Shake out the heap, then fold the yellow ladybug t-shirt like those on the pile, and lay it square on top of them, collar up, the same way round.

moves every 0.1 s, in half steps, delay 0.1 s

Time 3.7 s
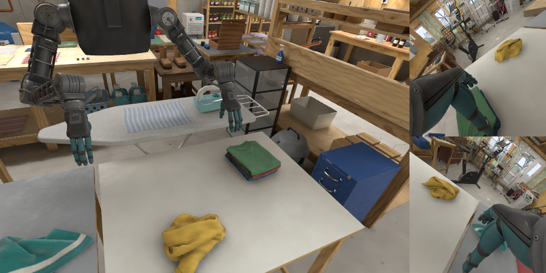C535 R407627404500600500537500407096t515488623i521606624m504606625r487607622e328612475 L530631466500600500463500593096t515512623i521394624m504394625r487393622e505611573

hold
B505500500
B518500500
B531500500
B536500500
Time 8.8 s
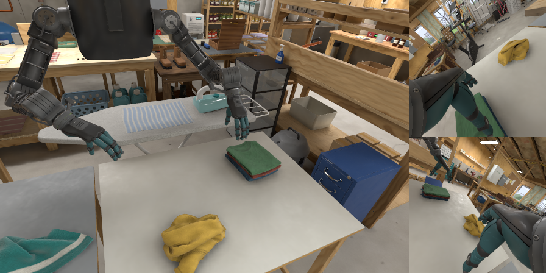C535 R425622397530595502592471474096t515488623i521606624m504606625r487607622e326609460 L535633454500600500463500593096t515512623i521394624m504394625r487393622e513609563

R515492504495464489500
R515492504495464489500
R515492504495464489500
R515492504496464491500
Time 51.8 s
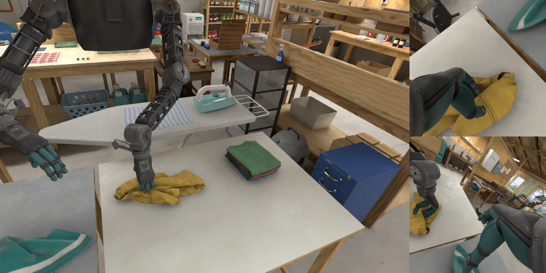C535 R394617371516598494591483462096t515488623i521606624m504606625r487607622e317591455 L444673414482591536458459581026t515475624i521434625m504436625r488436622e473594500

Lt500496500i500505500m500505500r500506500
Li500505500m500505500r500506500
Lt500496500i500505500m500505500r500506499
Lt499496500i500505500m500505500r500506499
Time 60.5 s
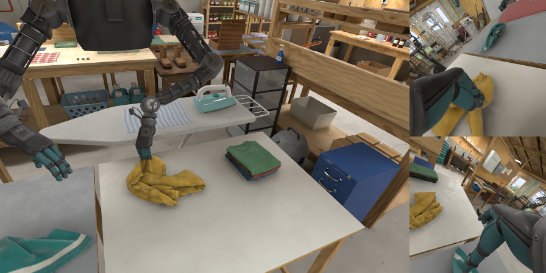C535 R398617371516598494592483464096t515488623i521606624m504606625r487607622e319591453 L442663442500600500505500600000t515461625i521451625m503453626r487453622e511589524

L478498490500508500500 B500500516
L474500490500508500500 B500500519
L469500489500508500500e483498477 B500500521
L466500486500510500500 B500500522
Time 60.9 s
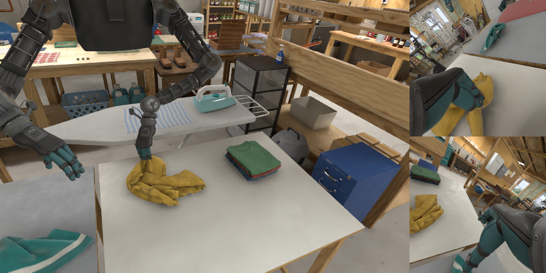C535 R408617371517598495594483469096t515488623i521606624m504606625r487607622e324591449 L442663442500600500505500600000t515461625i521451625m503453626r487453622e509589526

L466500486500510500500 B500500523
L466500486500510500500 B500500524
L466500486498510501500 B500500524
L465500485498510501500 B500500524
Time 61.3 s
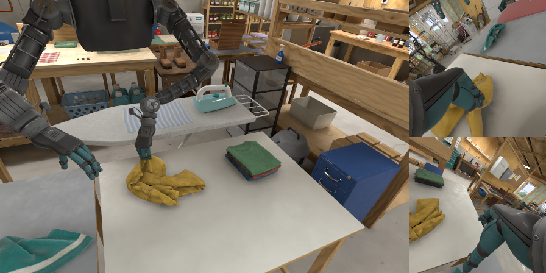C535 R419617373517598496595483476096t515488623i521606624m504606625r487607622e331591444 L442663442500600500506500600000t515461625i521451625m503453626r487453622e507589529

L465500485500510500500 B500500524
L465500485500510500500 B500500524
L468500486500508500500 B500500523
L468500488500508500500e485496476 B500500522
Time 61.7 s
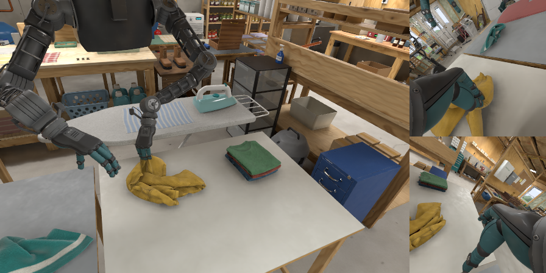C535 R430617374517598497597483481096t515488623i521606624m504606625r487607622e336591441 L442663441500600500506500600000t515461625i521451625m503453626r487453622e504590531

L471500489500508500500 B500500520
L474500490500508500500 B500500518
L476500491500506500500 B500500516
L479498492500506500500 B500500514
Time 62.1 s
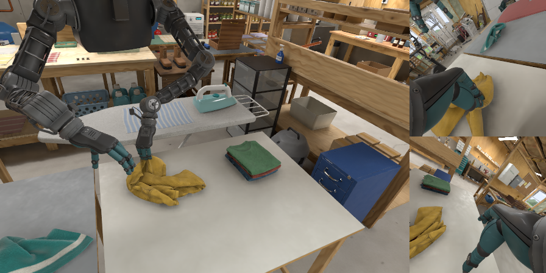C535 R440617377517598498598483487096t515488623i521606624m504606625r487607622e344591437 L442663442500600500506500600000t515461625i521451625m503453626r487453622e502590533

L484500494 B500500512
L487500495500504500500 B500500509
L489500496 B500500507
hold
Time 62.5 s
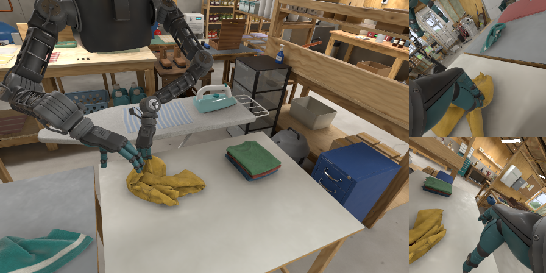C535 R445617378517598499598483490096t515488623i521606624m504606625r487607622e347591435 L442663442500600500505500600000t515461625i521451625m503453626r487453622e500590534

hold
L500500500
hold
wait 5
R501504502500496500500t500509501i500491501m500491500r500491500
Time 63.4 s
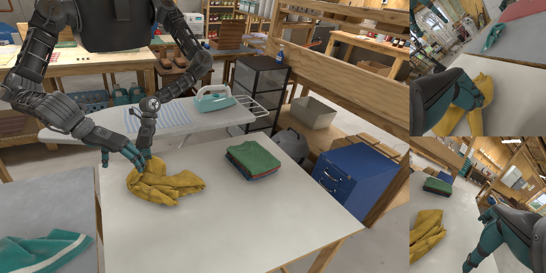C535 R445617378517598499598483490096t515488623i521606624m504606625r487607622e347591435 L442663442500600500505500600000t515461625i521451625m503453626r487453622e500590535

R501508506497490499500t500512501i500488501m500488500r500488500
R501512513495484498500t500513501i500487501m500488500r500488500
R500518515495480498500t500512500i500489500m500488500r500488500
R502524519495476498500t500512500i500489500m500488500r500488500
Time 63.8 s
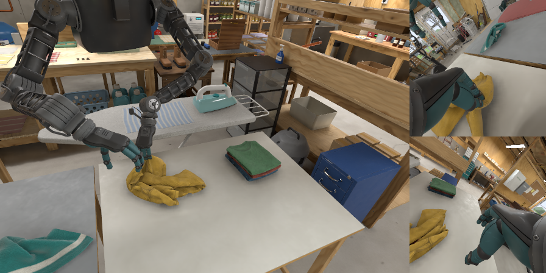C535 R446619380519598498598481501074t515503625i521590626m504592625r488592622e347592436 L442663442500600500505500600000t515461625i521451625m503453626r487453622e500590535

R502528521493472499500t500512500i500490500m500488500r500488500
R503532523492470497500t500504500i500499500m500499500r500495500
R503532523492470497500t501516498i500492499m500496499r500495500
R503534523492470497500t500503500i500496500m500495500
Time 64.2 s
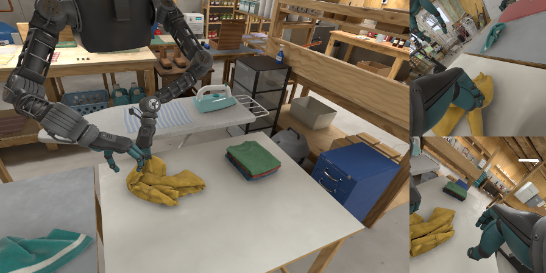C535 R446626384521598496596480522053t515515624i521582626m504584625r488581622e348593437 L442663442500600500505500600000t515461625i521451625m503453626r487453622e500590535

R505534522492470497500t500501500i500496500m500495500r500497500
R506538519493470499500t500503500i500496500m500499500
R506538519493470499500t500498500i500499500m500499500
R506538519492470497500i500501500
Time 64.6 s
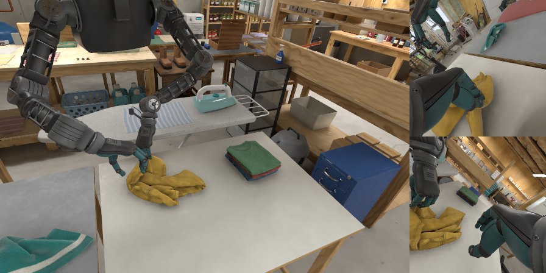C535 R448633388524597496588480543043t515519624i521576625m504579625r488579622e352594438 L442663442500600500505500600000t515461625i521451625m503453626r487453622e500590535

R505538522492470497500i500502500
R507540521492470497500
R509540520493470499500
R509542520493470499500
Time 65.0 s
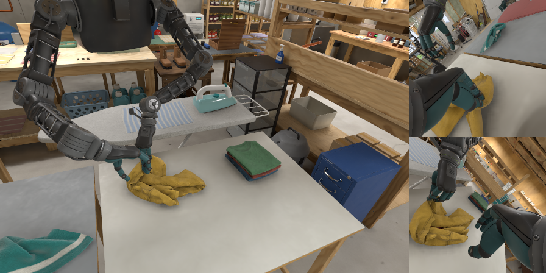C535 R449640392527596495578481560047t515516624i521578625m504578625r488579622e355595438 L442663442500600500505500600000t515461625i521451625m503453626r487453622e500590535

R507542521492470497500
R506544519492470497500
R508544518493472499500
R512546519496480500500
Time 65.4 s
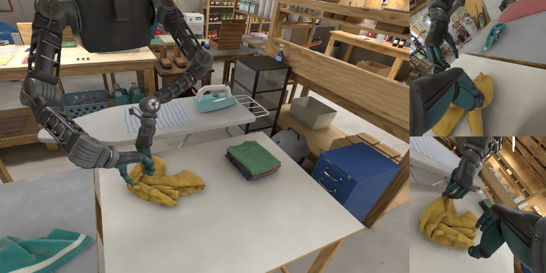C535 R451650397530595496561484578047t515516624i521578625m504578625r488579622e362595439 L442663442500600500505500600000t515461625i521451625m503453626r487453622e500590535

R512548523497490499500
R515550524
R514554522
R514556518
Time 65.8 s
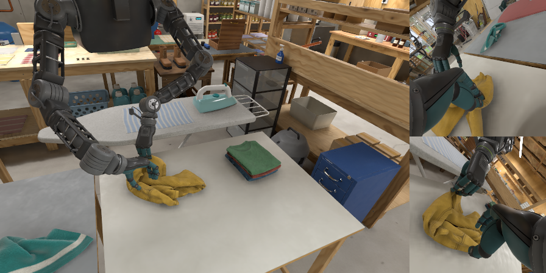C535 R454661402530595497557485580047t515516624i521578625m504578625r488579622e367597441 L442663442500600500505500600000t515461625i521451625m503453626r487453622e500590535

R508556514
R506552508
R502544506
R503532501
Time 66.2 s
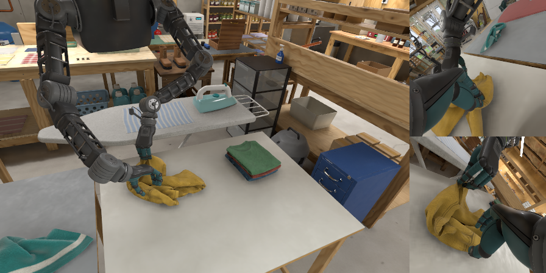C535 R455672404530595497558485580047t515516624i521578625m504578625r488579622e373598443 L442663442500600500505500600000t515461625i521451625m503453626r487453622e500590535

R500522500
R500512500
hold
hold
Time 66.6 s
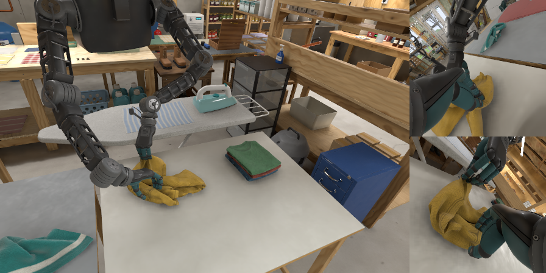C535 R455675404530595496558485580047t515516624i521578625m504578625r488579622e375597444 L442663442500600500505500600000t515461625i521450625m503453626r487453622e500590535

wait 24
Rt500502500i500498500m500498500r500497500
Rt500505500i500495500m500495500r500495500
Rr500495500
R499502498t500504500i500495500m500495500r500495500
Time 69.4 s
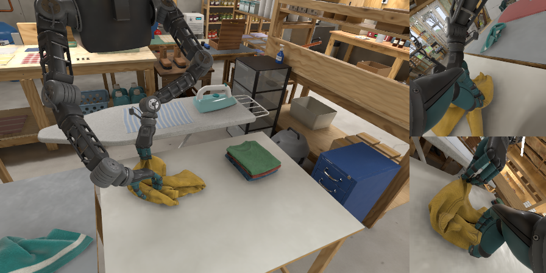C535 R455675404530595496558485580040t515519624i521574625m504574625r488574622e375597444 L442663442500600500505500600000t515461625i521450625m503453626r487453622e500590535

Rt500504500i500495500m500495500r500495500
R500500500i500495500m500495500r500495500
Rt500504500i500495500m500495500r500495500
Rt500504500i500495500m500495500r500495500
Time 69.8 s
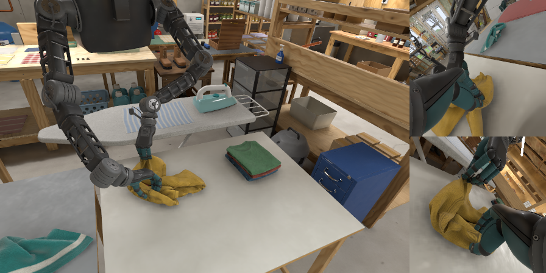C535 R455675404530595496558485580030t515523624i521568625m504568625r488568622e375597444 L442663442500600500505500600000t515461625i521450625m503453626r487453622e500590535

Rt500504500i500495500m500495500r500495500
Rt500504500i500495500m500495500r500495500
Rt500504500i500495500m500495500r500495500
Rt499504500i500495500m500495500r500495500
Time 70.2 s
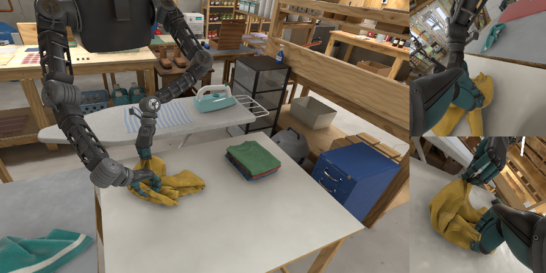C535 R455675404530595496558485580019t516528624i521562626m504562625r488562622e375597444 L442663442500600500505500600000t515461625i521450625m503453626r487453622e500590535

Rt499504500i500495500m500495500r500494500
Rt500504500i500494500m500495500r500494500
Rt500505500i500494500m500495500r500494500
Rt500505500i500494500m500495500r500494500
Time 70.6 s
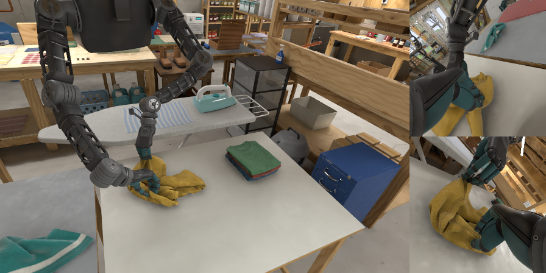C535 R455675404530595496558485580009t515532624i521556626m504556625r488556622e375597444 L442663442500600500505500600000t515461625i521450625m503453626r487453622e500590535

Rt500505500i500494499m500495500r500494500
Rt500505500i500494499m500495500r500494500
Rt500505500i500495499m500495500
Rt500506500m500496500
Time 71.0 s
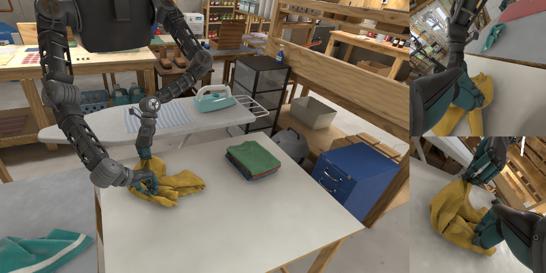C535 R455675404530595496558485580000t515537625i521551626m504549626r488548622e375597444 L442663442500600500505500600000t515461625i521450625m503453626r487453622e500590535

Rt500507500
Rt501514496i499492497m500496498
Rt503530487i498483492m501491495
Rt506542476i496475487m501487492
Rt506543475i497474486m501486492
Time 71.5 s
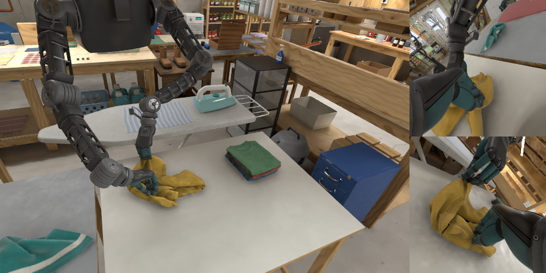C535 R455675404530595496558485580000t515538626i521550625m505548626r488547622e375597444 L442663442500600500505500600000t515461625i521450625m503453626r487453622e500590535

hold
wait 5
R500502500
hold
hold
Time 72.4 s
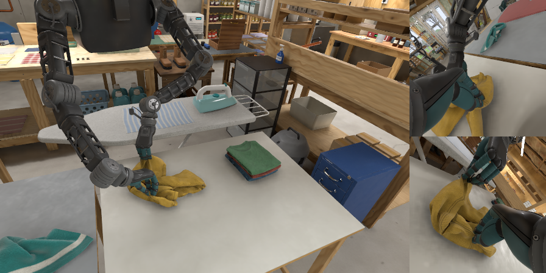C535 R455675404530595496558485580000t515540625i521550626m505548626r488547622e375597444 L442663442500600500505500600000t515461625i521450625m503453626r487453622e500590535

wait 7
R500502500
hold
R500500500
hold
hold
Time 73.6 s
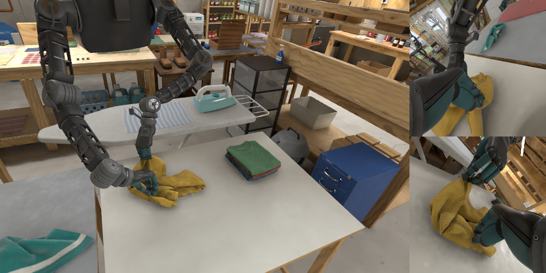C535 R455676404530595496558485580000t515540625i521550626m505548626r488547622e375597444 L442663442500600500505500600000t515461625i521450625m503453626r487453622e500590535

R499496498501502502500
R499488498501506502500
R497480499501510502500
R495476498501512502500
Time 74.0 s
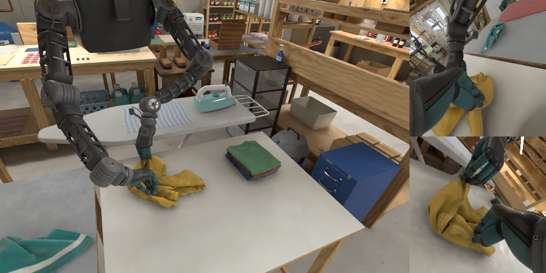C535 R455674404529596496560485579000t515540625i521550626m505548626r488547622e374597444 L442663442500600500505500600000t515461625i521450625m503453626r487453622e500590535

R496470495502514504500
R497466497502516504500
R497462497502518504500
R494464496503518503500
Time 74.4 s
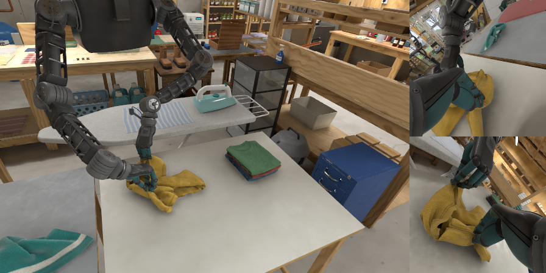C535 R454666403526596494569486571000t515540625i521550626m505548626r488547622e364600444 L442663442500600500505500600000t515461625i521450625m503453626r487453622e500590535

R498468494503516501500e470500496
R498472494501514502500
R498478496501510502500
R497484499501506502500
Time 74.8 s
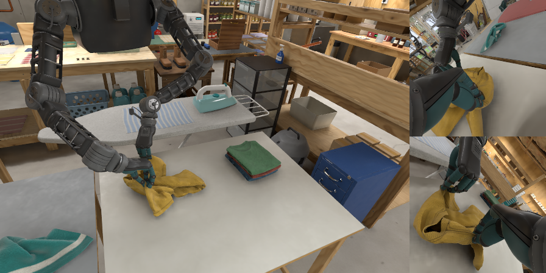C535 R453660402523597492576487563000t515540625i521550626m505548626r488547622e359600444 L442663442500600500505500600000t515461625i521450625m503453626r487453622e500590535

R500492500500504500500
hold
hold
R500500500
hold
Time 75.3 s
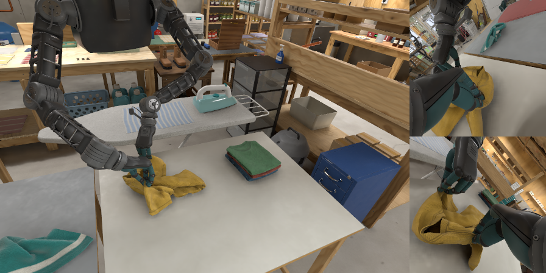C535 R453659402523597492578487562000t515540625i521550626m505548626r488547622e358600444 L442663442500600500505500600000t515461625i521450625m503453626r487453622e500590535

hold
R500494500500504500500 L505494502
R500488500502508499500 L511486504497500499500
R500480500504514498500 L518474505496498500500
R500472500506520498500 L523466508494498501500
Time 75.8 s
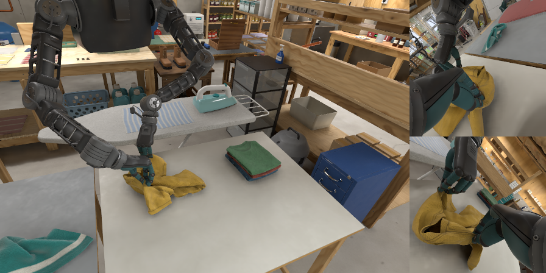C535 R453658402523597492580486559000t515540625i521550626m505548626r488547622e357601444 L444661442500600499505501600000t515461625i521450625m503453626r487453622e501589535

R500464500506526498500 L530456509492498501500
R501460502505528496500 L533452512491498500500
R501456502505530496500 L537450510491498500500
R500456500506530498500 L536450508491498500500e535476526
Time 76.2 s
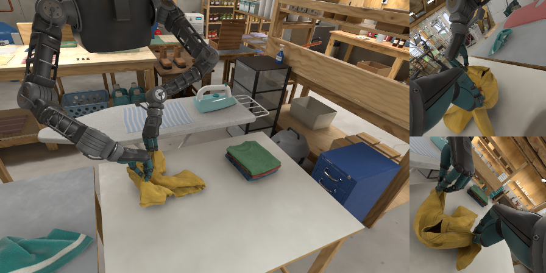C535 R453649402524597491590482540000t515540625i521550626m505548626r488547622e349602446 L451651444500600492503508600000t515461625i521450625m503453626r487453622e509586542

R502454499506530498500 L538448507491498500500e535474526
R502454499507530495500 L537448506489498500500e532474528
R501452502507530495500 L537448506490498502500e530476529
R498452501506530498500 L537446506492498501500
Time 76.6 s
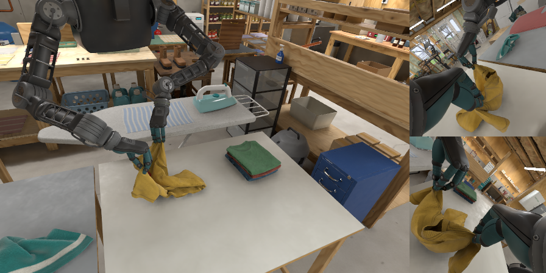C535 R453639402524597490596478519000t515540625i521550626m505548626r488547622e344603447 L459640445500599485501515599000t515461625i521450625m503453626r487453622e516581548

R500450500506530498500 L539446505491498500500
R500450500507532495500 L539446505491498500500
R501450502506530493500 L539448505491496500500
R499450503503530492500 L537448504489494500500
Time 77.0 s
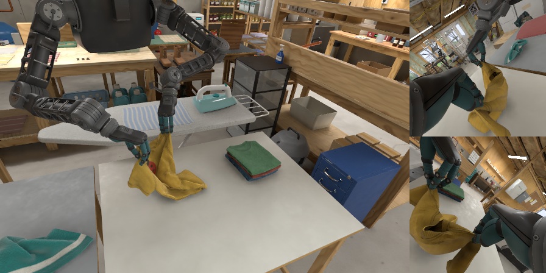C535 R453629402525596489597475497000t515540625i521550626m505548626r488547622e341603449 L467629446500598479500521598000t515461625i521450625m503453626r487453622e521576554

R500450504500530491500 L540446502489494500500
R500448509500530491500 L542446501490492498500
R498448512502528490500 L546446500490492498500e517474523
R497446512502528490500 L543448499489492500500e517474523
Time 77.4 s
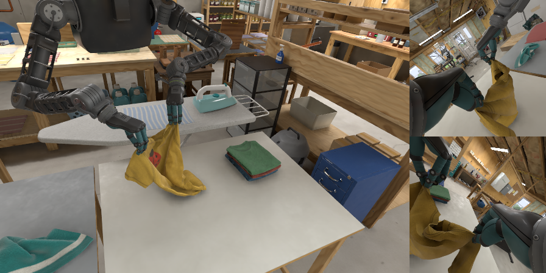C535 R453619403527595485593470479000t515540625i521550626m505548626r488547622e340605452 L474619446502596473495527596000t515461625i521450625m503453626r487453622e523574559

R495446513500530491500 L545446498489492500500
R498444516500530489500 L544444496488492498500
R497440514502530488500 L543444494488492498500
R496440515502530488500 L541444493488492498500
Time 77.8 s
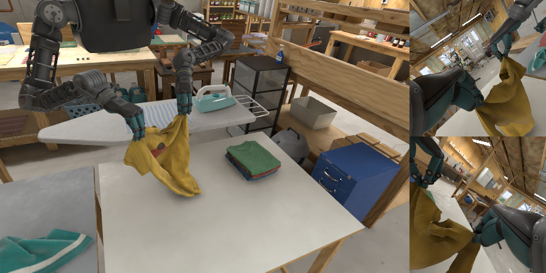C535 R452608406531593479584463460000t515540625i521550626m505547626r488547622e341609457 L483608446504594465490535593000t515461625i521450625m503453626r487453622e527569563

R496440517500530491500 L535442491491492500500
R496442517500528491500 L533440490491492500500
R498438516498528490500 L530440489488492498500e508476503
R498438516494528492500 L528440490488492497500e506480504
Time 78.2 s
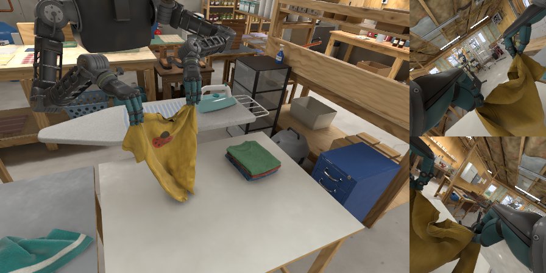C535 R451596409532591474571458444000t515540625i521550626m505547626r488547622e347612462 L491596444507591459485541590000t515461625i522450626m503453626r487453622e528565566

R499436518492528492500 L528438488488492497500e504484500
R498434516491528493500 L527436486488490497500e503488497
R498434516490530491500 L523434483488490497500e503486492
R499432518490530491500 L521432484488492497500e502484490
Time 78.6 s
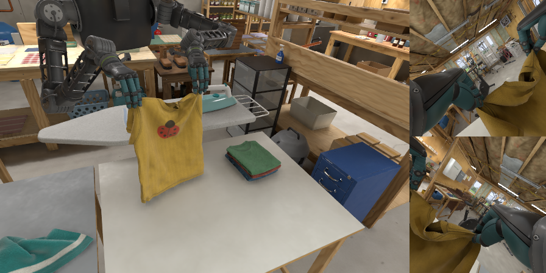C535 R451581412531586460554450432000t515540625i521551626m505547626r488547622e359614465 L497581440512586451480550584000t515461625i522450626m503453626r487453622e529561565

R499438518491526493500e545490483 L520438485488492498500e502484490
R498444516491522495500e532480464 L516444487490494498500
R498458510494518496500e525482467 L510458487493494499500
R499470507497512497500 L507468491495496498500
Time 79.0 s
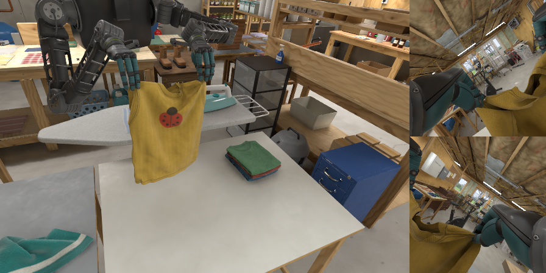C535 R450569415527583451539444427000t515540625i521551626m505547626r488547622e366611460 L501569437516583446477556579000t515461625i522450626m503453626r487453622e530557563

R501484506497506499500 L503484497
hold
R500500500 L500500500498500501500
hold
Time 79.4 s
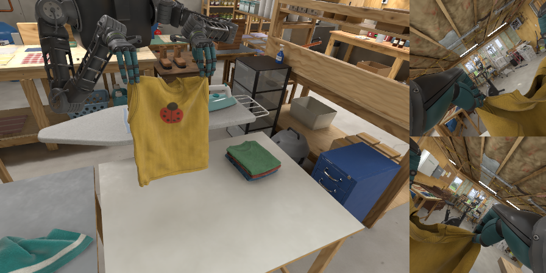C535 R450567416526582449537443427000t515540625i521551626m505547626r488547622e368610459 L501567437517582445476557578000t515461625i522450626m503453626r487453622e530557563

L500500500
hold
hold
hold
